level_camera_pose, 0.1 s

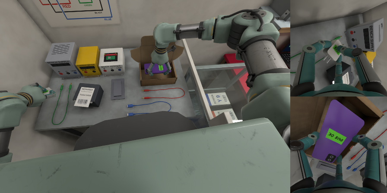R 76 561 467, 0 100 1, 8 1 -100, 84, tips 0 -60 146, 38 23 146, -38 24 146. L -505 526 303, -26 71 66, -26 -71 66, 25, tips 0 4 145, 26 -15 146, -24 -14 146. Base. Head -10 62. Camera 649, 0 89 46, 100 0 0
R519640367500600501508501400084t500500500i500500500m500500500 L374632326474571566474429566025t500500500i500500500m500500500 B500500500 E500500

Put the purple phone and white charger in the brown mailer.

R519649367500600502508502400069t500523499i497486498m504485498 L374632326474571566474429566009t500499499i477505491m522505491
